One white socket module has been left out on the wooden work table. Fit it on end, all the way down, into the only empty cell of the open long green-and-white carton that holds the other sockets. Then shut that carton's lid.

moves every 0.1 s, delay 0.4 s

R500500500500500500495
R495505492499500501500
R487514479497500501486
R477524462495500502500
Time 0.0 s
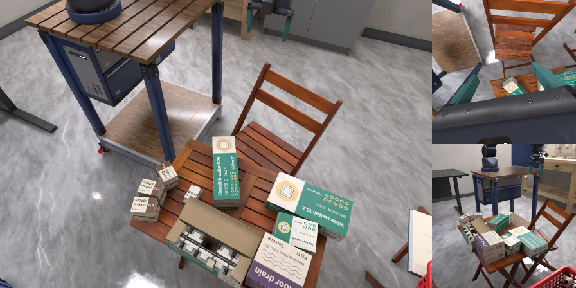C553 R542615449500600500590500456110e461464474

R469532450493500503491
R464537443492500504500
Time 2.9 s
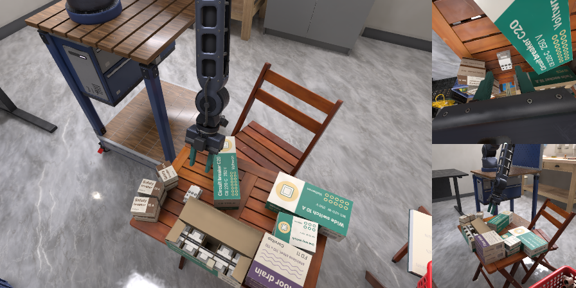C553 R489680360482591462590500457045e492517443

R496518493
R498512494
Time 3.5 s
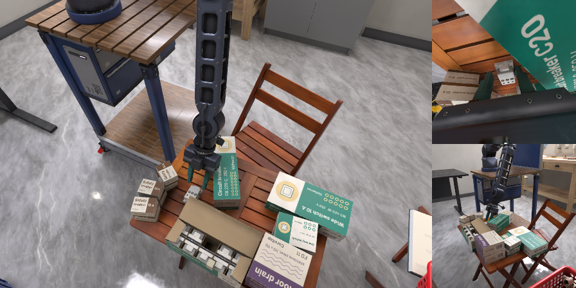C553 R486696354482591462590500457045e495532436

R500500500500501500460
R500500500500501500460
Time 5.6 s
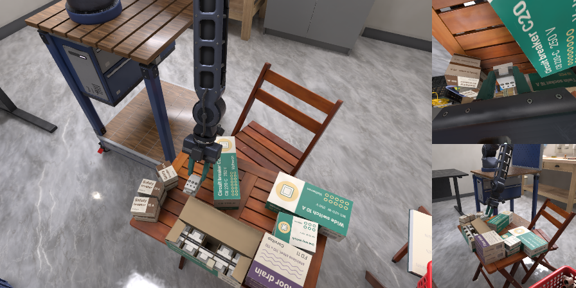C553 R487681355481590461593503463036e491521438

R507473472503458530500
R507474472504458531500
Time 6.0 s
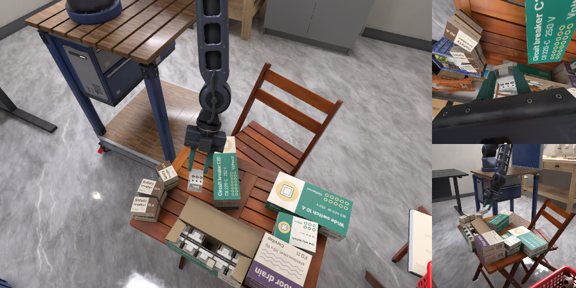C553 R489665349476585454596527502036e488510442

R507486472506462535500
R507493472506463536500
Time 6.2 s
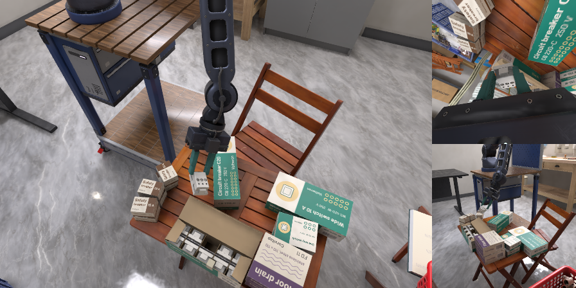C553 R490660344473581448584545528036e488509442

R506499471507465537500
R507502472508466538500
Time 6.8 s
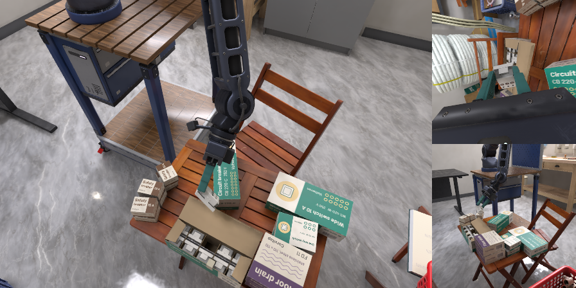C553 R494653328466567434499570572036e486512436

R506508474509476537500
R506513476508481531500
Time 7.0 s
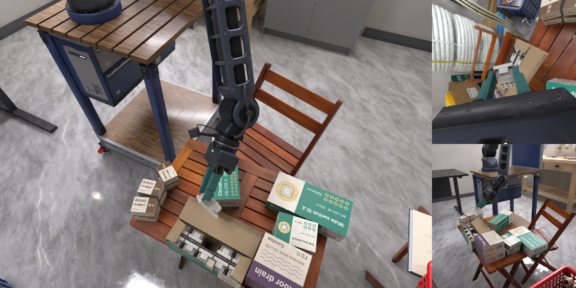C553 R495654322463562431466561572036e486516433

R505521480506486523500
R504526483504491516500
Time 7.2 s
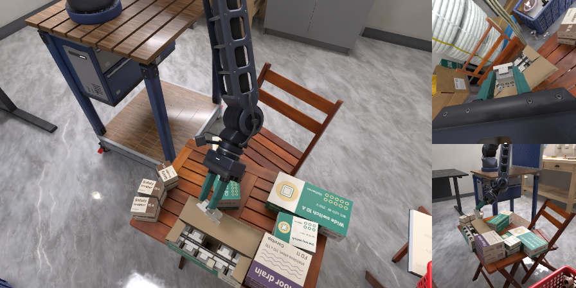C553 R497654317461556427438543566036e486521430

R503526486502494510500
R503521489501496507500
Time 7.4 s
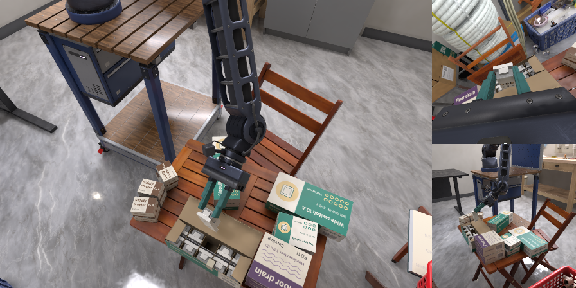C553 R498656312459551424421522557036e487527427

R502512494
hold
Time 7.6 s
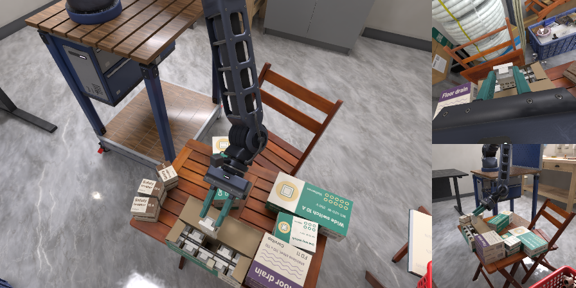C553 R499659309459548423415511552036e487533425

hold
hold
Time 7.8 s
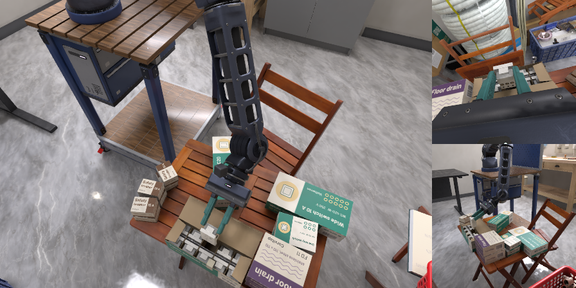C553 R499664306458546422413503549036e488540423

R500500500
R499502499
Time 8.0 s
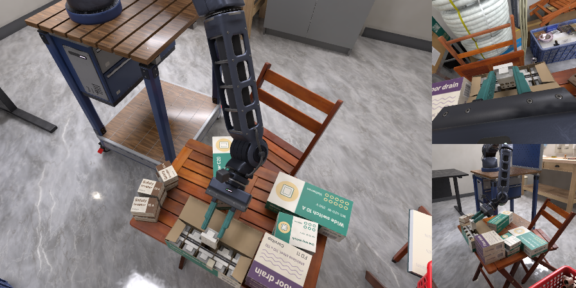C553 R500667304458545421412500547036e488544422

R499504499501500499500
R498505499
R499505499
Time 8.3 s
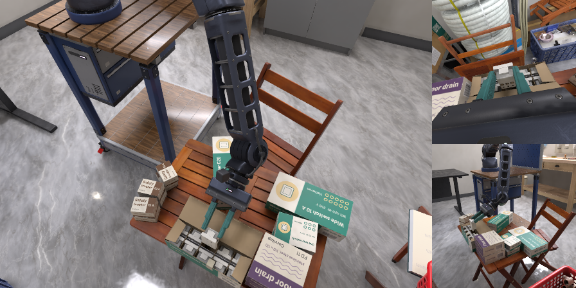C553 R500667304458545421412500547036e488544422

R499506499500500499500
R500506500
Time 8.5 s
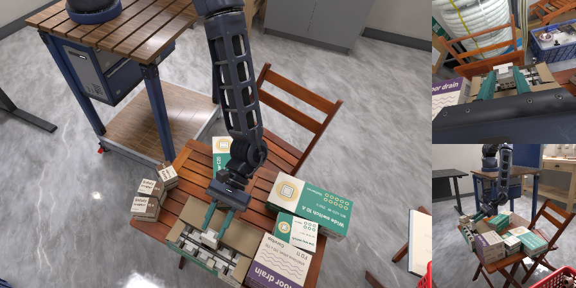C553 R500668304458545421412500547036e488544422

R500506500
R500506500
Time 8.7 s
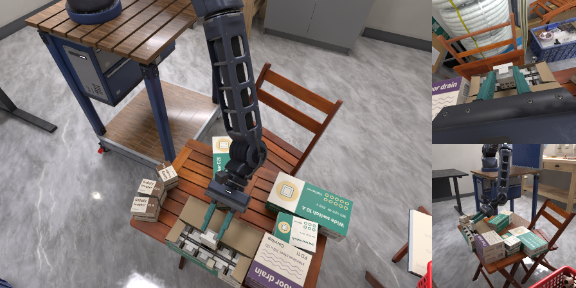C553 R499669304459546422412501547036e488544421

R500506500
R500505500
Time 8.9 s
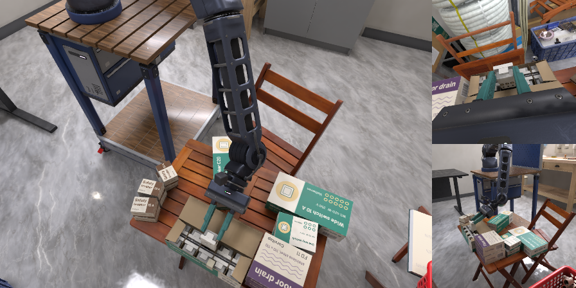C553 R499670304459546422412501547036e488545421

R500505500
R500505500
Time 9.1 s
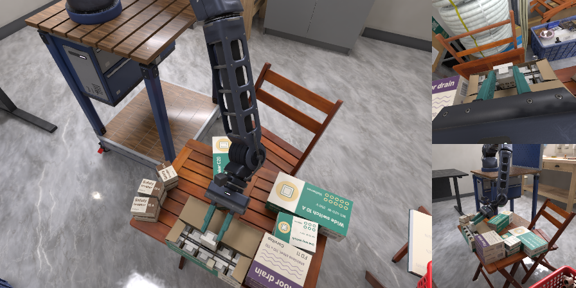C553 R499671304459547422412501547036e488546421

R500506500
R500506500
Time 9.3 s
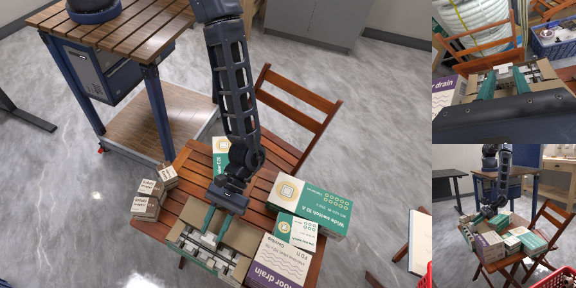C553 R499673304459547422412501547036e488547420

R499506500
R500506500
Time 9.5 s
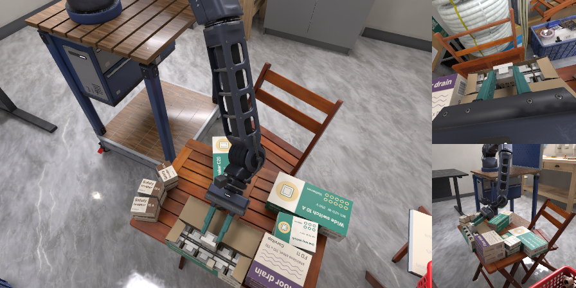C553 R499674304459547422412501547036e488548420

R500506500
R500506500
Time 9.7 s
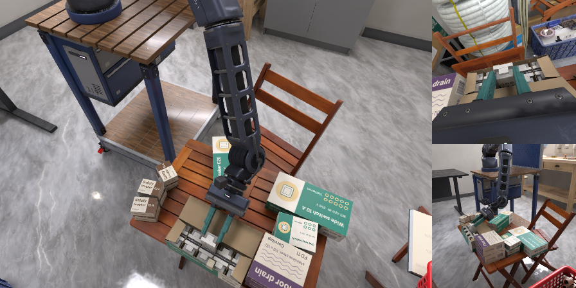C553 R499675304459547422412501547036e488549420

R500505500
R500505500
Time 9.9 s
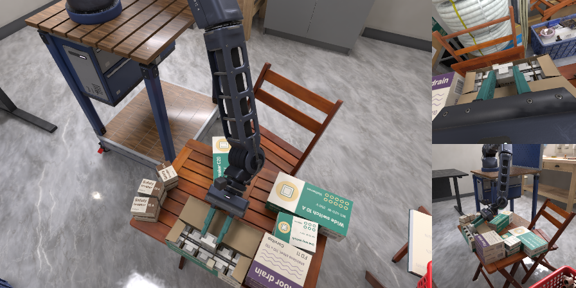C553 R499676304459547422412501547036e488550420

R500506500
R500506500
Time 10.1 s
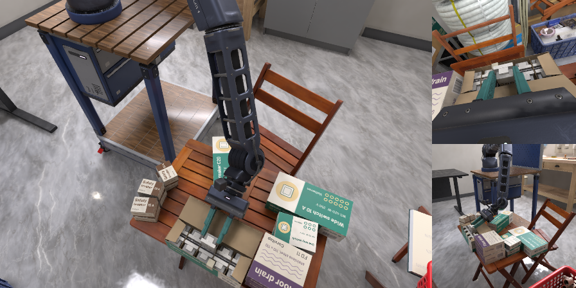C553 R499677304459547422412501547036e488551420

R500506500
R500506500
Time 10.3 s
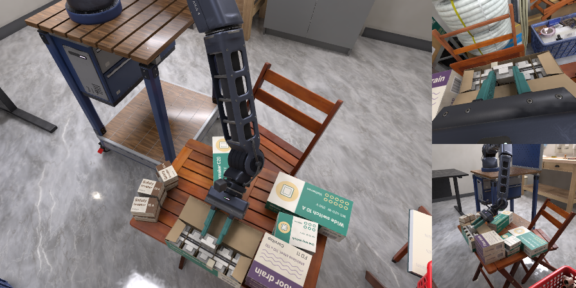C553 R499678304459547422412501547036e489552420

R500506500
R500505500500500500510
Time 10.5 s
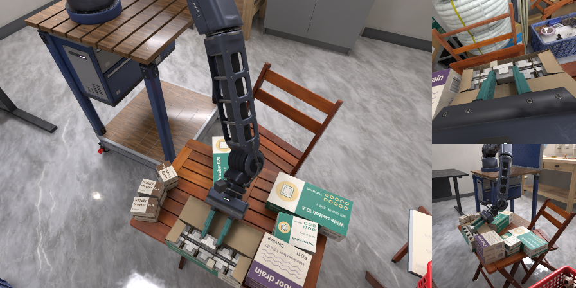C553 R499679304459546422412501547036e489553420

R500503500
hold
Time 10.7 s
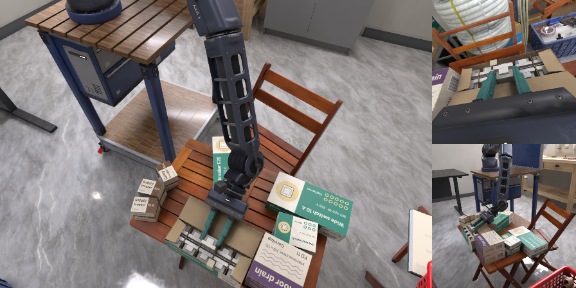C553 R499681304459547422412501547036e489554419

hold
hold
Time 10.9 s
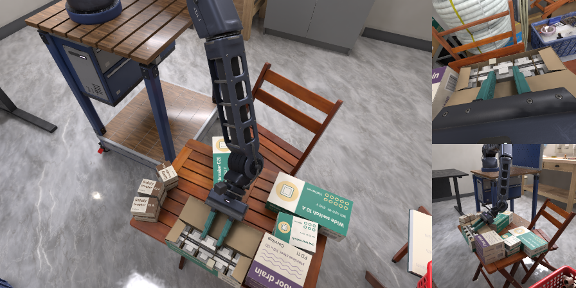C553 R499682304459547422412501547036e489556419

hold
R500497499503500499500
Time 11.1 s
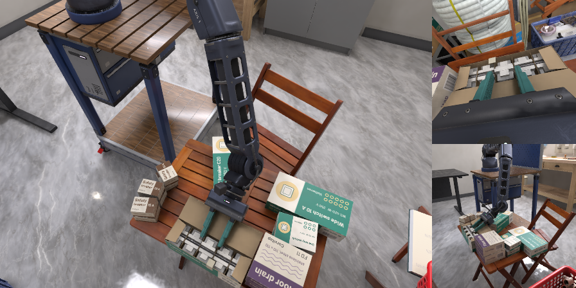C553 R499682304459547422412501547046e489556419

R500494498506500498493
R500491493508500496500
R500493489508500496487
R500495483508500496500
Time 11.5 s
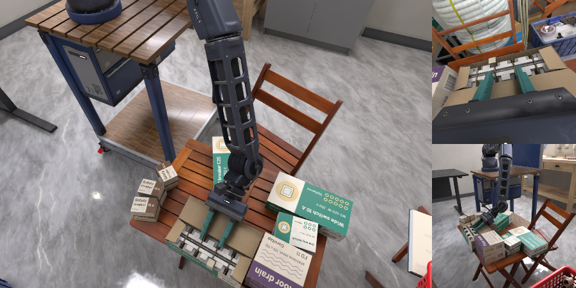C553 R499682304459547422412501547046e489556419

R500497480507500497500
R500500479
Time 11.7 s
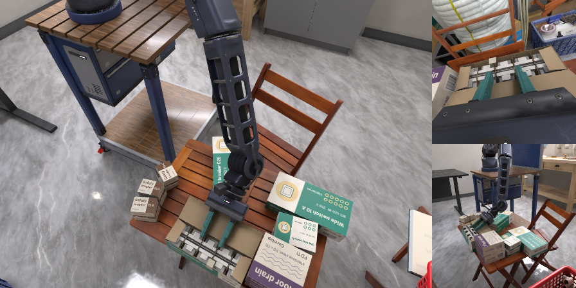C553 R499681303460550423412501547046e487554418

R501503480502499499497
R500504483
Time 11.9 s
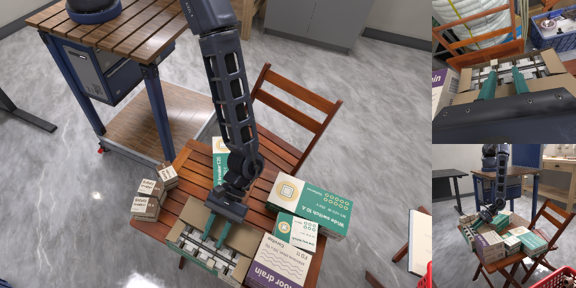C553 R499680302461554425412501547033e484551414

R500504485
R500505490
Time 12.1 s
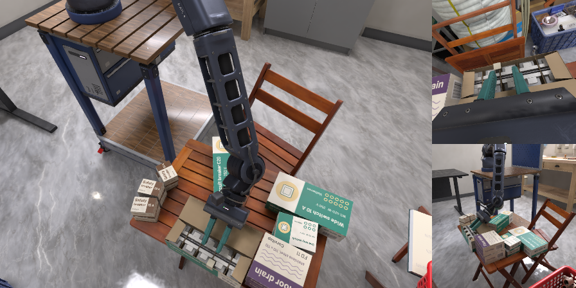C553 R499679298462559429412500547033e480550410

R499507494
R498506496
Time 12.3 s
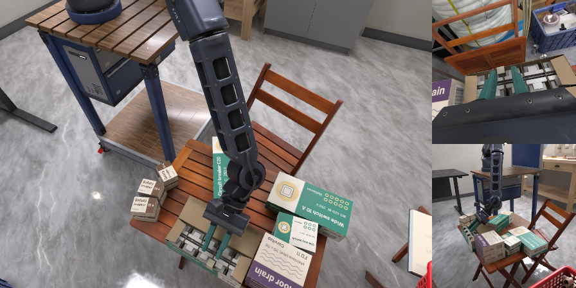C553 R500680294462560430412500547030e477552408

R498505497499500500470
R499503498
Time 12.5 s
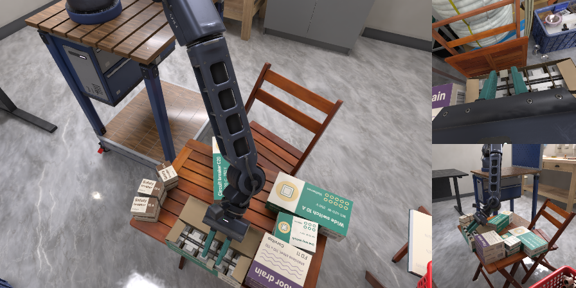C553 R499680291463561430412500547030e476554406

hold
hold
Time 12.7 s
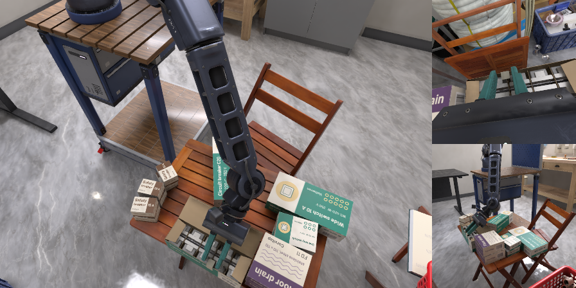C553 R499682290463561430411500547030e476556405

hold
hold
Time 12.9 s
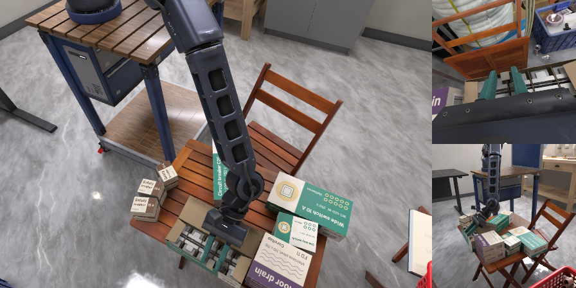C553 R499683289463560429412500547030e475557405

R500500500502500499500
R500499500508500496500
